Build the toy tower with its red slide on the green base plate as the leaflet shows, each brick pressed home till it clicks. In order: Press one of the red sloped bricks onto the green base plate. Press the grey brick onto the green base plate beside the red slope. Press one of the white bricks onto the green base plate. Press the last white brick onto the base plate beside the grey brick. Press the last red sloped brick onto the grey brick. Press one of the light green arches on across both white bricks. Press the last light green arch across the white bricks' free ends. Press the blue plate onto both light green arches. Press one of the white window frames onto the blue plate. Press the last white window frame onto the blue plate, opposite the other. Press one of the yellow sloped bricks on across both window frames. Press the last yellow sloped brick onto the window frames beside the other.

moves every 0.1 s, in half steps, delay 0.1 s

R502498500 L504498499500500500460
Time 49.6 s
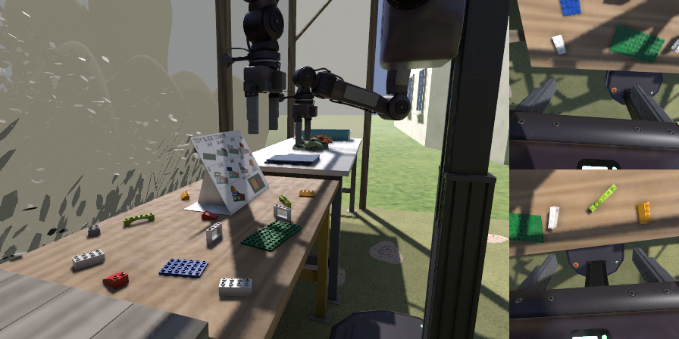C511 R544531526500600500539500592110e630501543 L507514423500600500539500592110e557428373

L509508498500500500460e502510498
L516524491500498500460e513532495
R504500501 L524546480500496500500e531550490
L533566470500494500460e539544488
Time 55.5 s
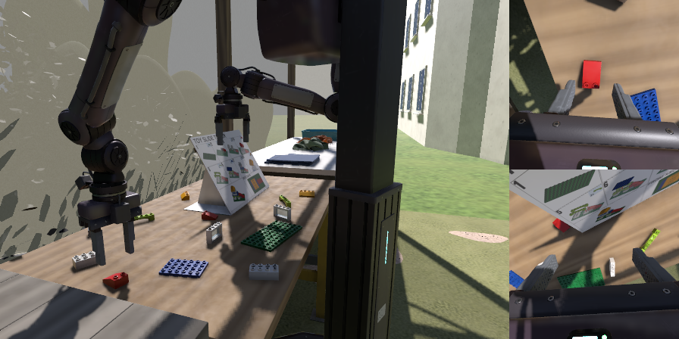C511 R483531520500600500569500573110e569501506 L428579403500600500558500581054e467459362

L503538496500498502500
L504534499
L502526500
L502516500
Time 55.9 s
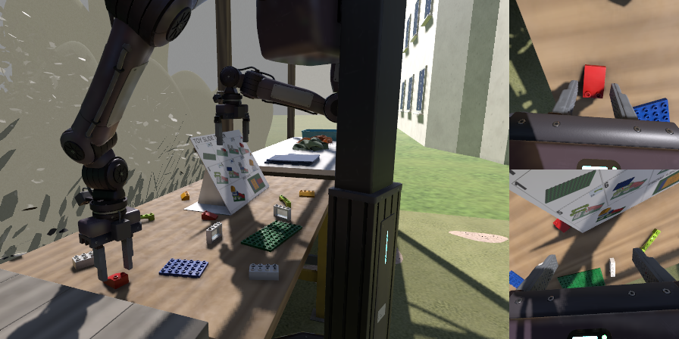C511 R483531519500600500569500573110e569501506 L428587402500600500557500582047e468465365

L502508500
hold
hold
L504498499500500500460
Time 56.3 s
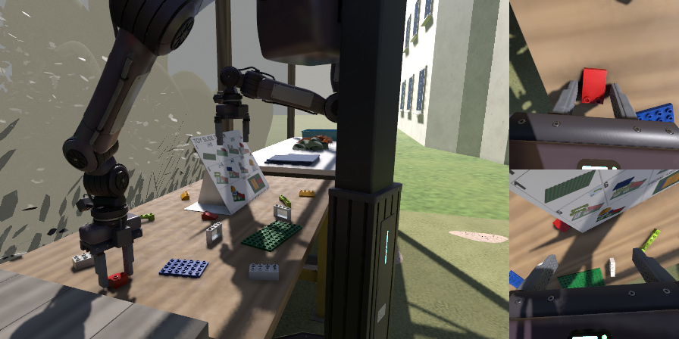C511 R483531519500600500569500573110e569501506 L428590402500600500557500582047e469467366

L502498498500500500460
L502498500500500500460
L502496500500500500460
hold
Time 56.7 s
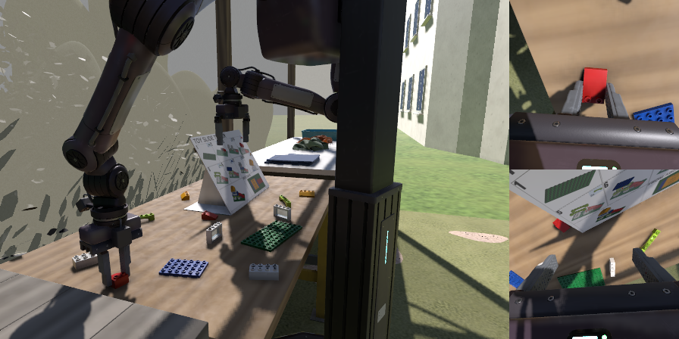C511 R483531519500600500569500573110e569501506 L428590402500600500557500582031e469467366

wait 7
L502500498
hold
hold
hold
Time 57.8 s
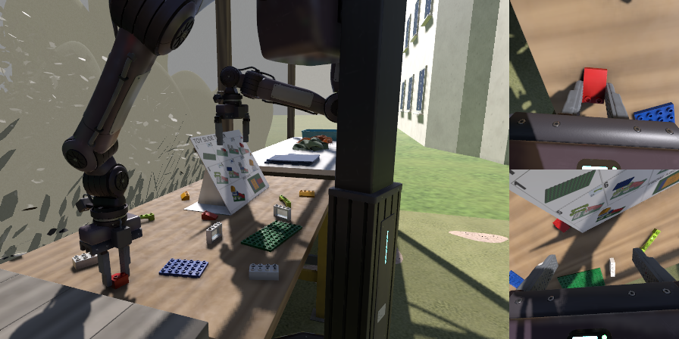C511 R483531519500600500569500573110e569501506 L428590402500600500557500582030e469467366

L504482503500508500500
L507462506500516500500
L522446515500526500500
L539438528500534500500
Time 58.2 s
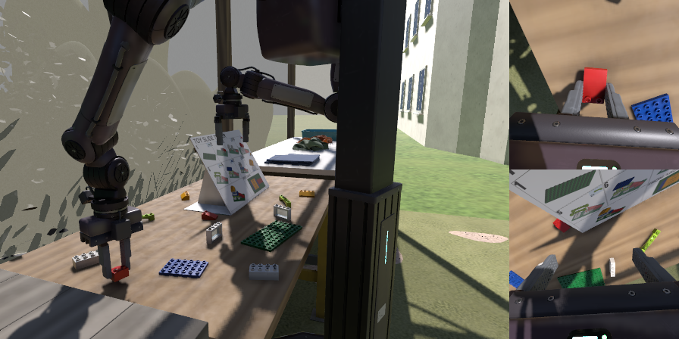C511 R483531519500600500569500573110e569501506 L429585403500600500564500577030e468464365

L562444547500536500500
L581456562500536500500
L590468567500536500500
L592478570500536500500
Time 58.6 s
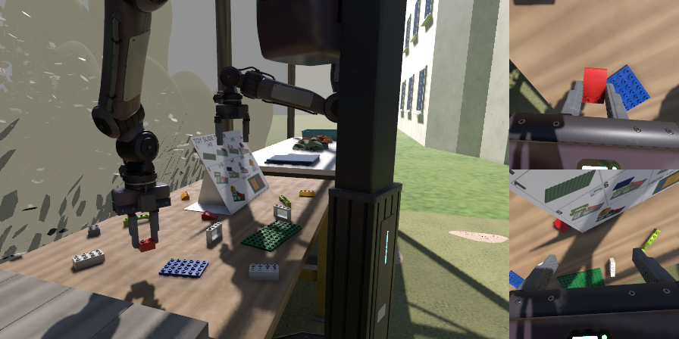C511 R483531520500600500569500573110e569501506 L443574414500600500583500556030e465454360

L591484572500536500500
L591484572500536500500
L591484572500536500500
L593486572500536498500
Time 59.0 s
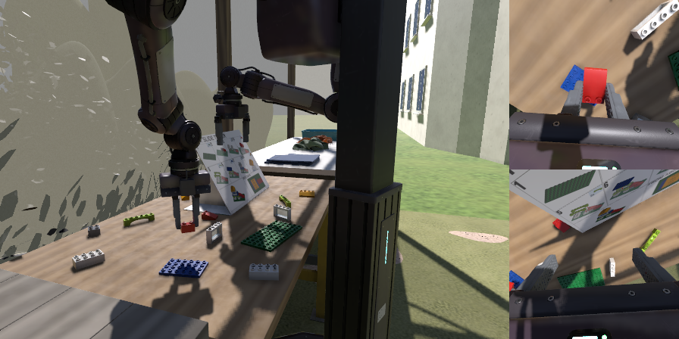C511 R483531520500600500569500573110e569501506 L463570430500600500595501531030e468460362

L594486570500536498500
L593486572500536500500
L593486572502536500500
L593486572502536500500
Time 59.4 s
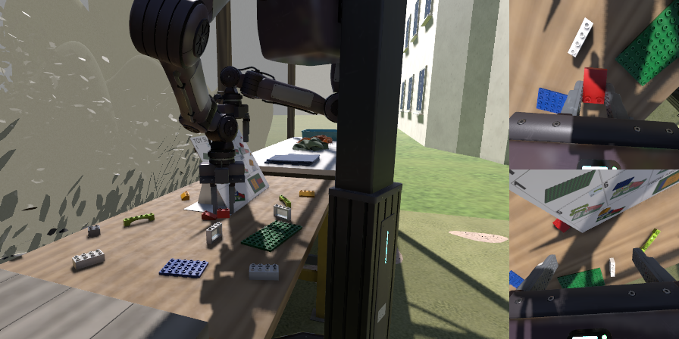C511 R483531520500600500569500573110e569501506 L484567446500600500600500503030e473472368

L592486570500536500500
L592486570500536500500
L594486570500536500500
L592486570500534500500
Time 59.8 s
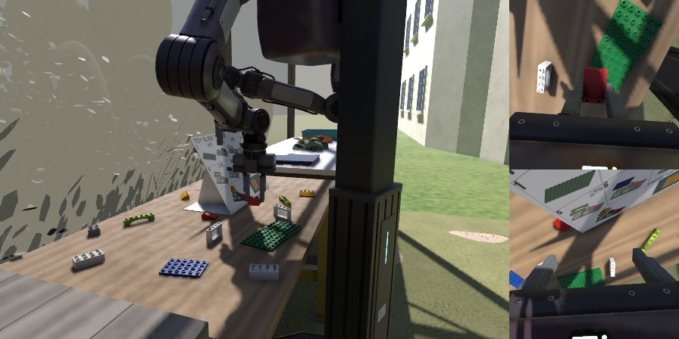C511 R483531520500600500569500573110e569501506 L504564461500600500597500475030e477485380

L583488564500534498500
L572490556500532498500
L557492542500526500500
L541492529500520500500
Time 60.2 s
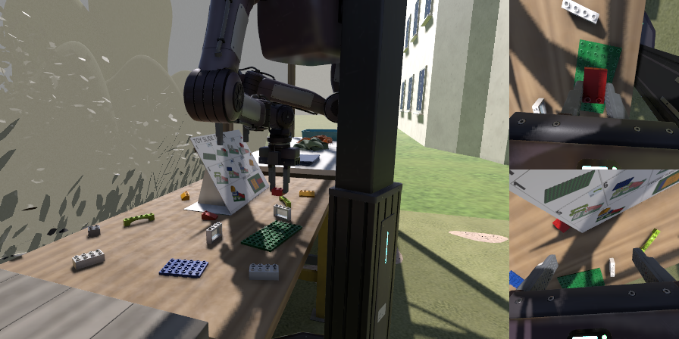C511 R483531520500600500569500573110e569501506 L521562475500600500588500452030e484495395

L525496515500512500500
L513498507
hold
hold
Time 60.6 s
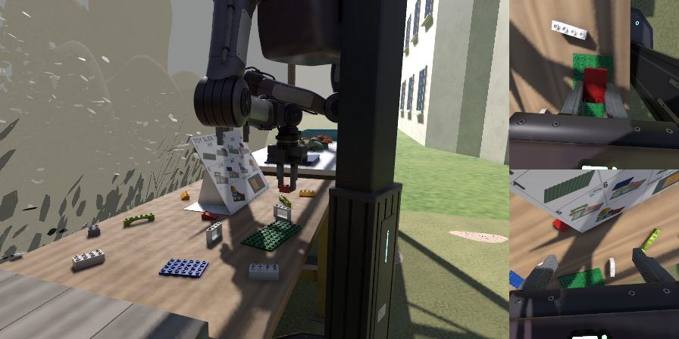C511 R483531520500600500569500573110e569501506 L526561478500600500584500445030e487498401

L502500498
hold
hold
hold
L500500498
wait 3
R502502498 L500504498
R502514498e498516500 L500516498e499516504
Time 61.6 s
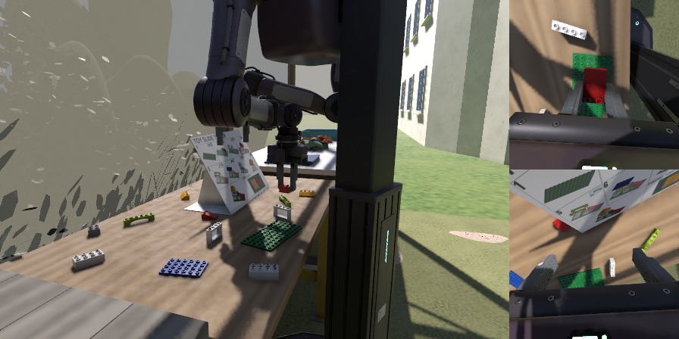C511 R483531520500600500569500573110e569501506 L525561478500600500584500445030e487498401

R502530498e498532500 L502532500e502534502
R502544500e498542500 L502544500500502500500e500542502
R500552500e500542500 L502550498e493542507
R500546498e500540500 L500546498e495540505
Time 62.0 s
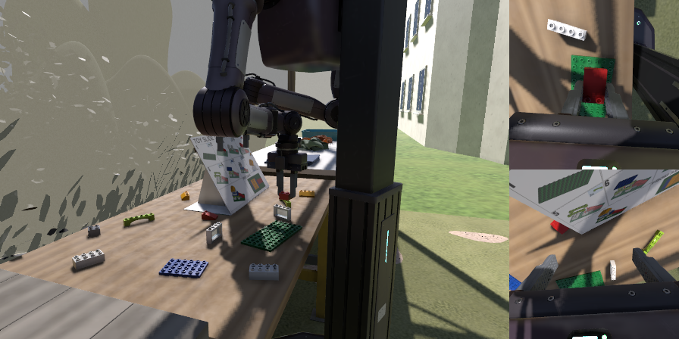C511 R483537520500600500569500573110e569507506 L525568478500600500584500445030e487503402

R502538498e500540500 L502540498e500540500
R502536498e498540500 L502538498e502540498
R502538498e498540500 L502538498e502540498
R502538500e498540502 L502538500e502540498
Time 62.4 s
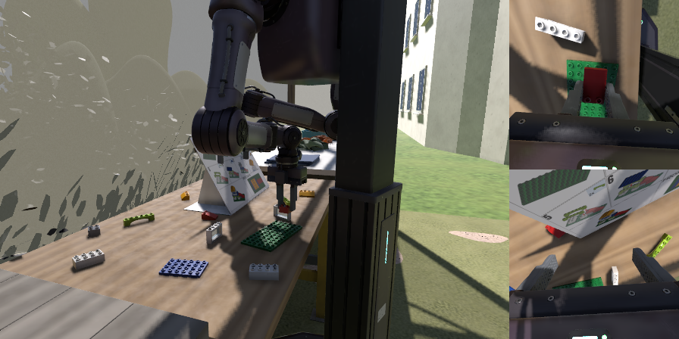C511 R483547520500600500569500573110e570516506 L525578478500600500583500445030e486512403

R502530500e496540501 L502530500e507540495
R500516498e494530501 L502516498e513532495
L502504498
R502498498
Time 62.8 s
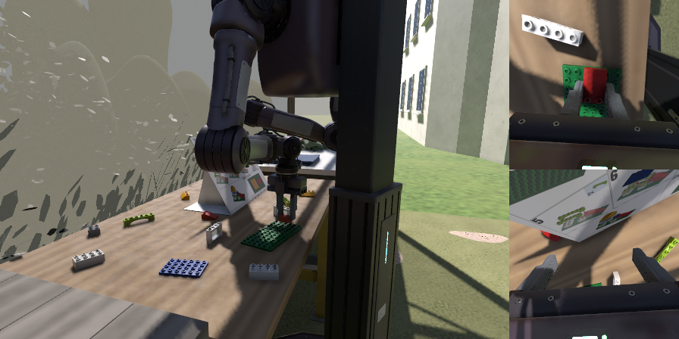C511 R483554520500600500569500573110e569524506 L526584478500600500583500445030e487521402

hold
hold
L500500500
L496502497
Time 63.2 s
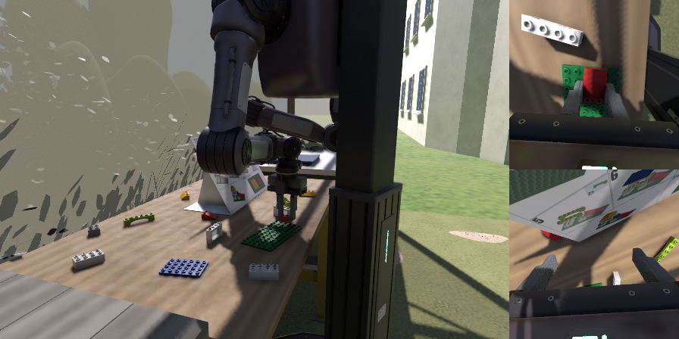C511 R483554520500600500569500573110e569524506 L526584478500600500583500445030e487521402

L493506496
L493508496
L495508497
L498508498
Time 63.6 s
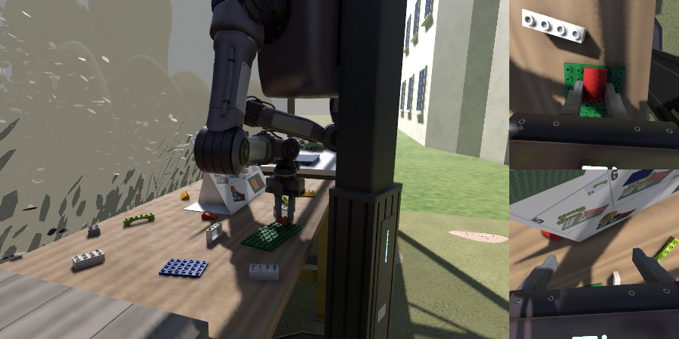C511 R483554520500600500569500573110e569524506 L524585478500600500583500445030e486521401

L500510498
L502508498
L502504500502500500500
hold
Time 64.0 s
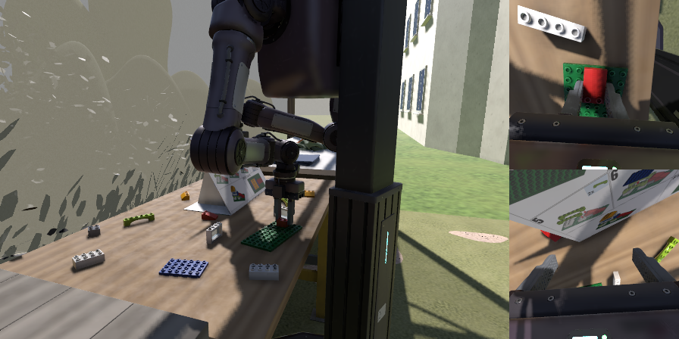C511 R483554520500600500569500573110e569524506 L524587478500600500583500445030e484520402

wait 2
L502500498
hold
L502502498
L502504500
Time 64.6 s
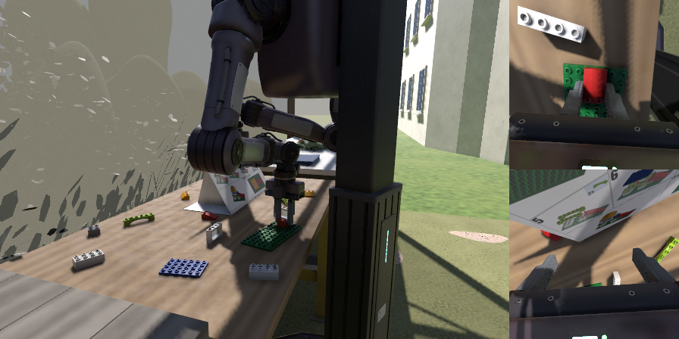C511 R483554520500600500569500573110e569524506 L524587478500600501583500445030e483520402

L500504502500498500500
L500504502500496500500
L500504498500500502500
L503506495500506502500
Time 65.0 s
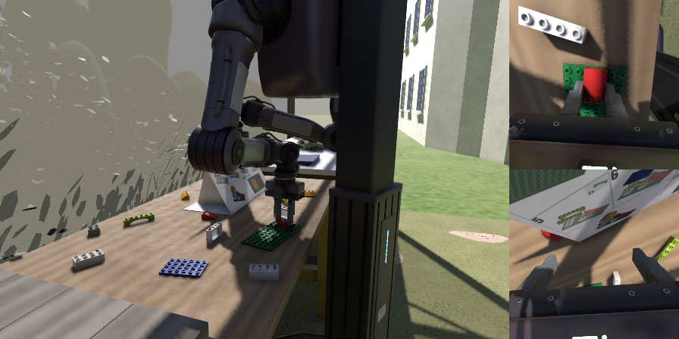C511 R483554519500600500569500573110e569524506 L524588478500600501584500446030e483520403

L503510495500504500500
L500514498498500500500
L500520498
L500520498
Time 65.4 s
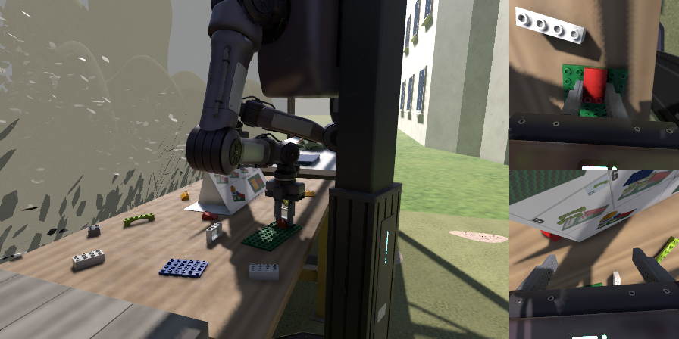C511 R483554519500600500569500573110e569524506 L524588478500600500583500445030e482520403

L500518498500500500500
hold
hold
hold
L500510498
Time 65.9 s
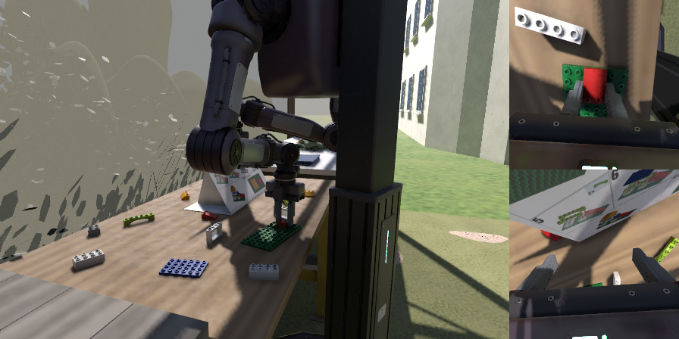C511 R483554519500600500569500573110e569524506 L524589478500600501583501445030e482520403

L500502498500500500512
hold
L500500498
hold
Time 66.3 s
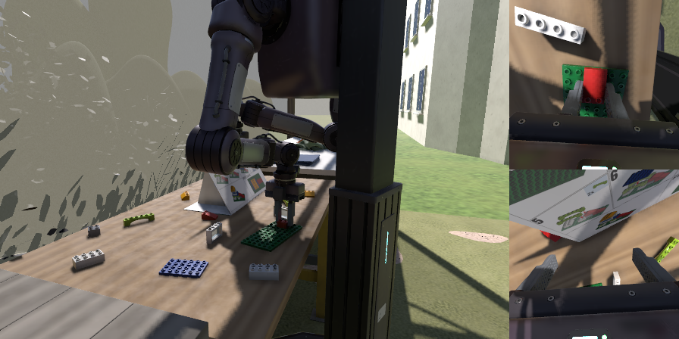C511 R483554520500600500569500573110e569524506 L524589478500600501583500445030e482520403

hold
hold
L502496500500500500512
L502478500
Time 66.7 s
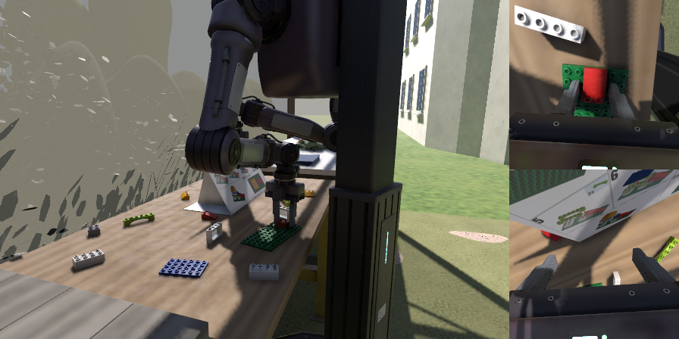C511 R483554520500600500569500573110e569524506 L524589478500600501583500445049e482520403

L498458500500498500500
L472452496500486500500
L438460495500472500500
L407474493500456502500
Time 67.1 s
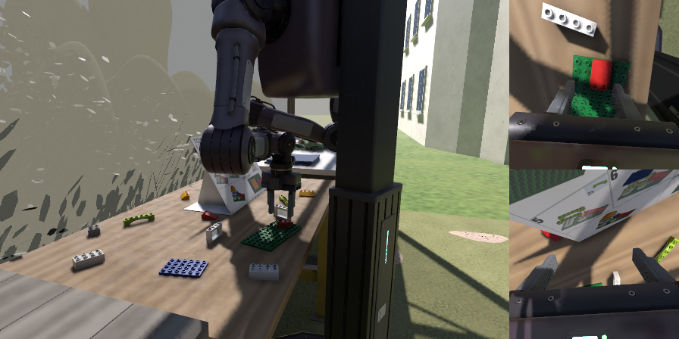C511 R484554520500600500569500573110e569524506 L517579478500600501589500454054e493519395

L389486492500444502500
L383494492500438500500
L381496494500438500500
L381498494500438502500
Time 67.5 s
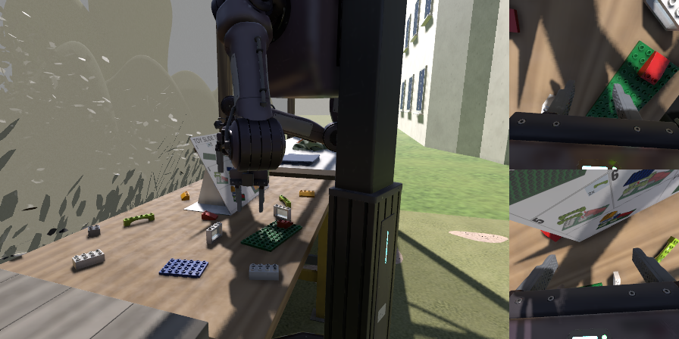C511 R483554519500600500569500573110e569524506 L495577476501600500600499492054e503517390

L383500494500438502500
L383500494500438502500
L381498494500436502500
L380498496500436500500
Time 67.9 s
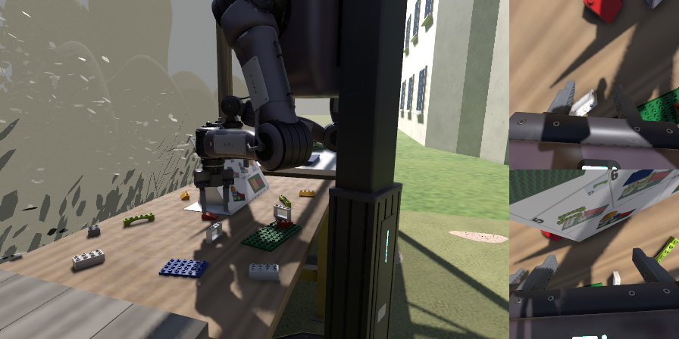C511 R483554520500600500569500573110e569524506 L468577474500600500592500538054e515518399

L380498498502438500500
L380498498502438502500
L380498498500438502500
L380496498500438502500
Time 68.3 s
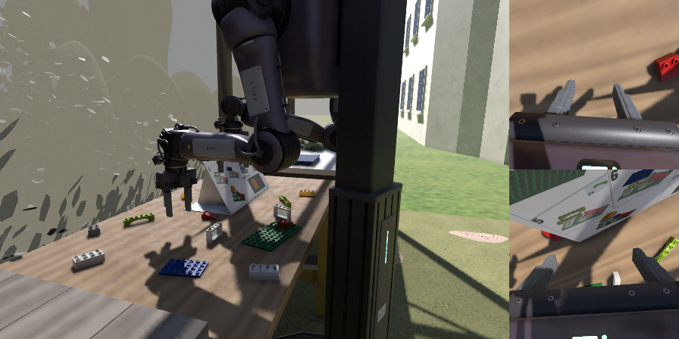C511 R483554520500600500569500573110e569524506 L442578473501600500564499577054e512522415

L380496498500438502500
L380496496500438502500
L380496496500438502500
L380496498500436502500
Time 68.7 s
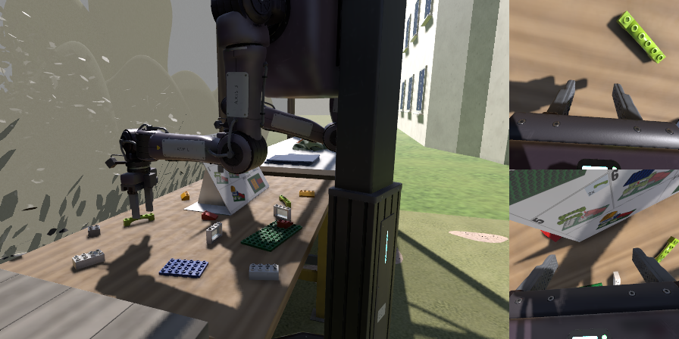C511 R483554519500600500569500573110e569524506 L412578471501600500516500599054e490524428

L382498496500438502500
L395500497500442502500
L411500498501444504500
L431502498499454504500
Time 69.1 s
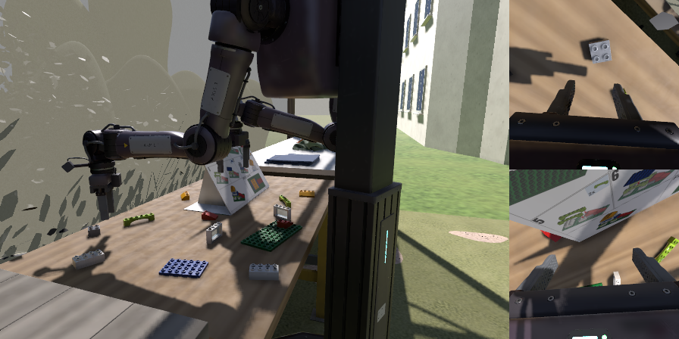C511 R483554519500600500569500573110e569524506 L391578470502600500475501597054e475520433

L453506499500466502500
L476506499500480502500
L494506501500492502500
hold
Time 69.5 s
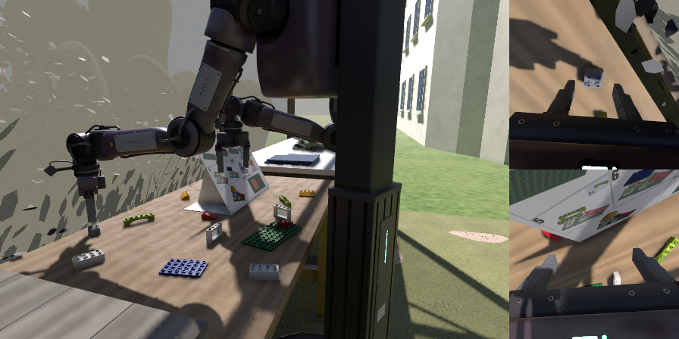C511 R483554519500600500569500573110e569524506 L381580470501600500454501589054e465516436

hold
L504498501500500500500
hold
L502498500
hold
L502504498
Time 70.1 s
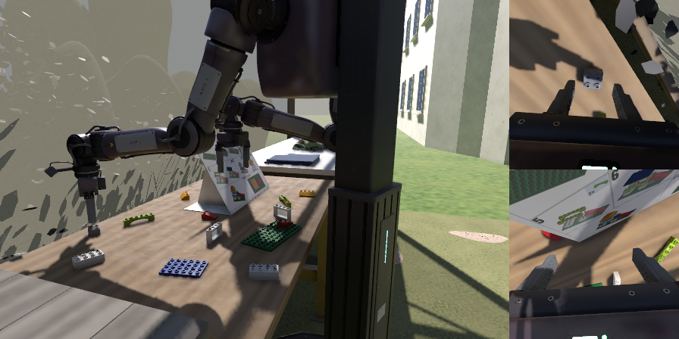C511 R483554519500600500569500573110e569524506 L381580470501600500454501589054e465516436

L505514497
L507524497502502502493
L506530499
L504528499
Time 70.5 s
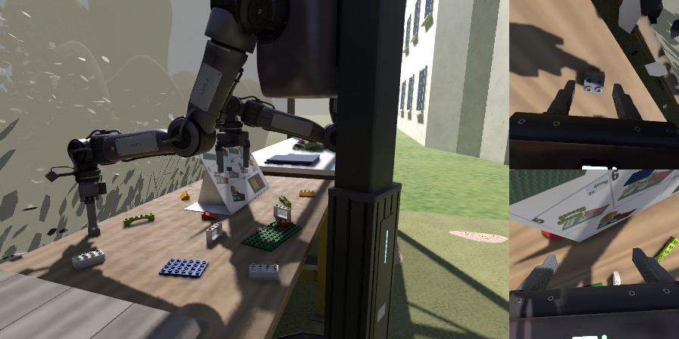C511 R483554519500600500569500573110e569524506 L382585469500600500454500589054e465516436

L502522500
L502516500
L502508498
L502502498
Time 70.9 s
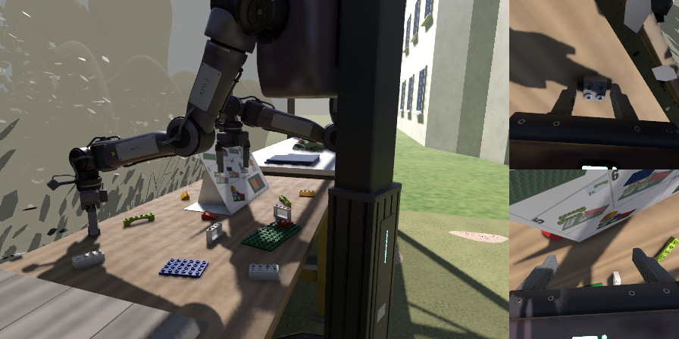C511 R483554519500600500569500573110e569524506 L382590469500600500455500589047e465516436

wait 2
L504498501500500500460
L502498500500500500460
L502496500500500500460
L502496500
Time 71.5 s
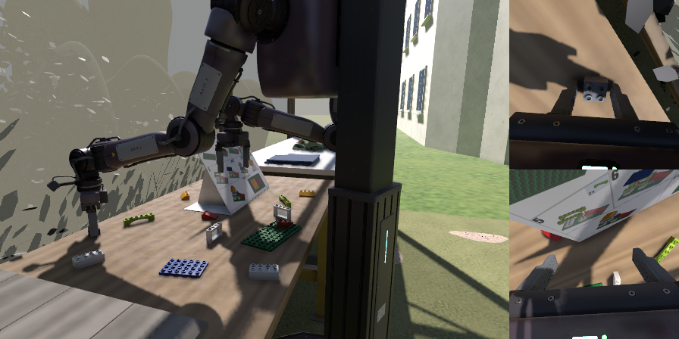C511 R483554519500600500569500573110e569524506 L382590469500600500455500589045e465516437

L504498501500500500462
hold
hold
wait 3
L504480499500498500500
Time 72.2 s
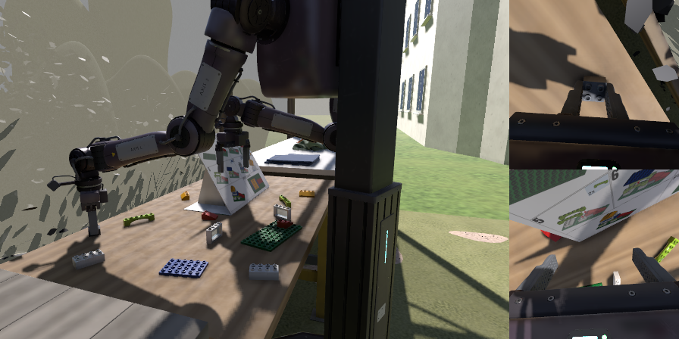C511 R483554519500600500569500573110e569524506 L382590469500600500455500589030e465516437

L508462500500494500500
L529446500500492500500
L555440501500490500500
L584450501500488500500
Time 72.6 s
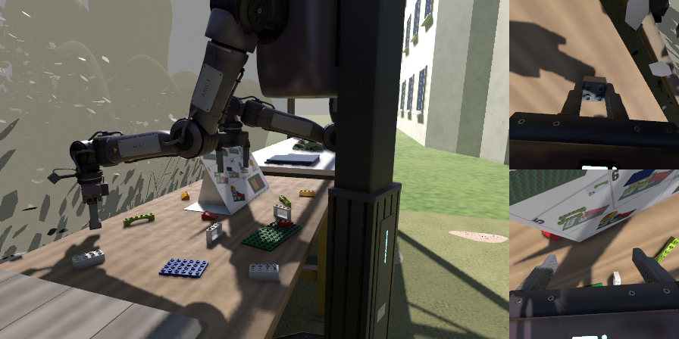C511 R483554519500600500569500573110e569524506 L386581469500600501450499587030e472519434

L606468501500488500500
L616484501498490500500
L620492502498490498500
L620498500500488498500
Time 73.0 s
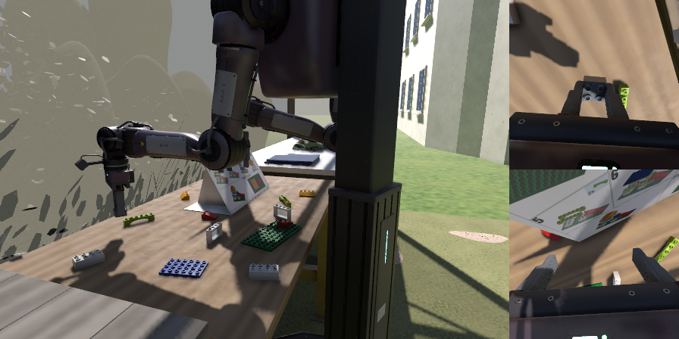C511 R483554519500600500569500573110e569524506 L405575470499600500444499583030e486523427

L620500500500488500500
L620500502500490500500
L620500502500490498500e561488439
L618500502500488498500e552482435
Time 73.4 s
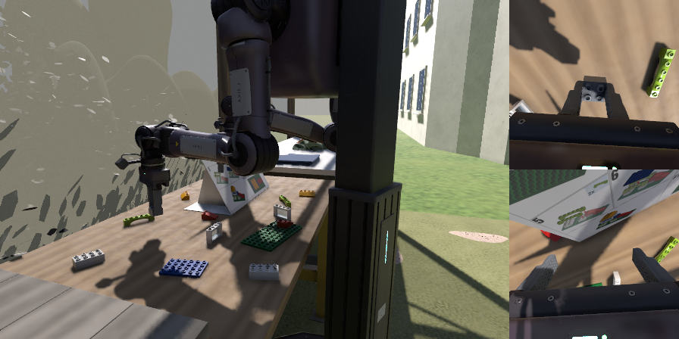C511 R483554519500600500569500573110e569524506 L432575470499600500437499578030e503524414

L618498502500488500500e535478430
L618498502500490500500
L618500502500490498500
L618500502500488498500
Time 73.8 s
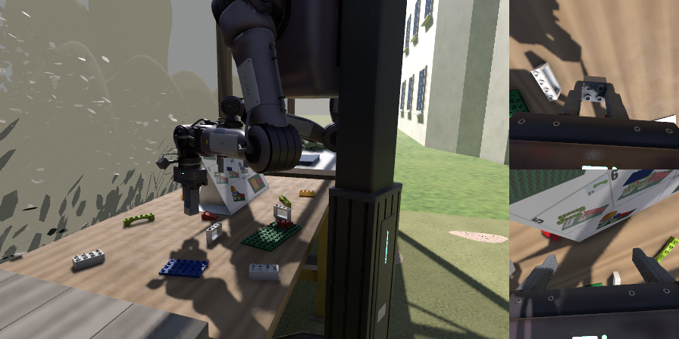C511 R483554520500600500569500573110e569524506 L458575470499600500431499572030e511519397

L618500502500488500500
L618500504500490500500
L618500504500490498500
L618500504500488498500
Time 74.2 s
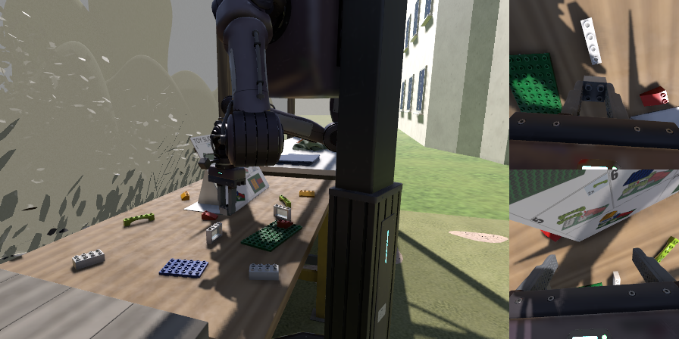C511 R483554519500600500569500573110e569524506 L488575470499600500424499565030e494513382

L616502503500488498500
L605506503500490500500
L591510504500490500500
L565516503500492500500
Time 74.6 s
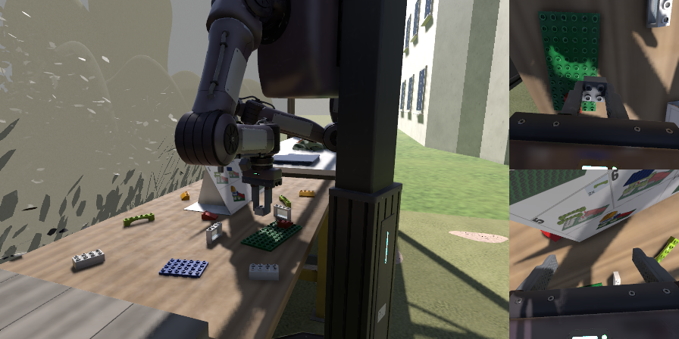C511 R483554520500600500569500573110e569524506 L511576470499600500419500558030e478515391

L544520503500494498500
L522516502
L508510502
hold
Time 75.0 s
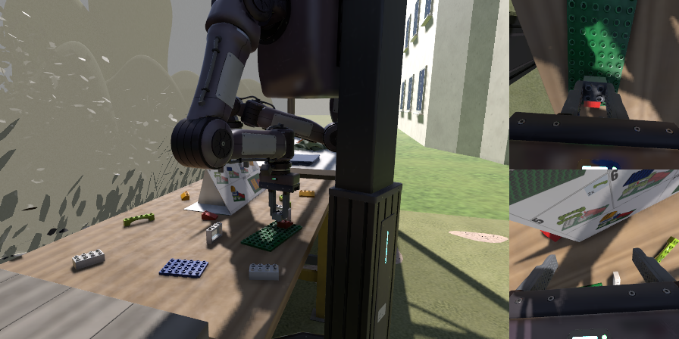C511 R483554520500600500569500573110e569524506 L519580471500600500417500555030e479516393

hold
hold
hold
L499508496
L497516493500500502500
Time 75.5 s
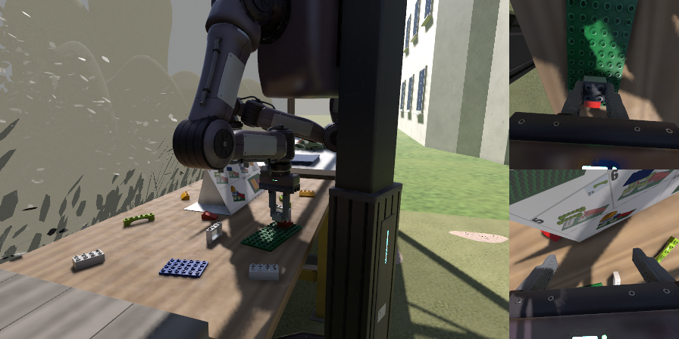C511 R483554520500600500569500573110e569524506 L519581471500600500417500555030e479516393

L499518496
L500520498
L502520500
L504516503
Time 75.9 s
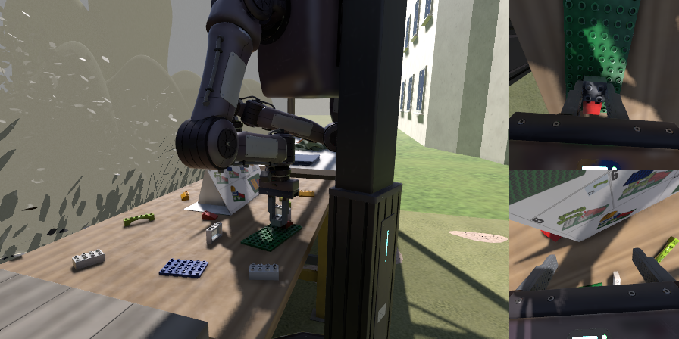C511 R483554520500600500569500573110e569524506 L519585470500600499417500555030e482516392

L502510502
L504504501
hold
hold
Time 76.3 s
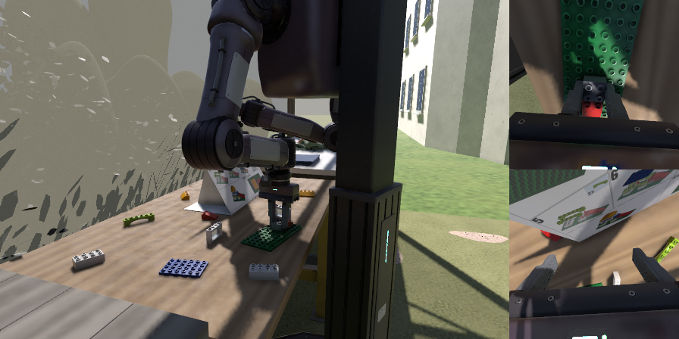C511 R483554520500600500569500573110e569524506 L519587470500600500417500555030e484517392

hold
L500500500
L500502500
L502504500
L502504500
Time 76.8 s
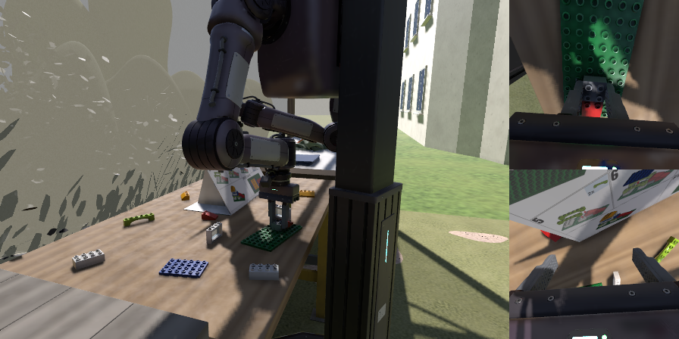C511 R483554520500600500569500573110e569524506 L519588470500600500417500555030e484517392

L500504500500496500500
hold
L502504498502502500500
L505506497502506502500
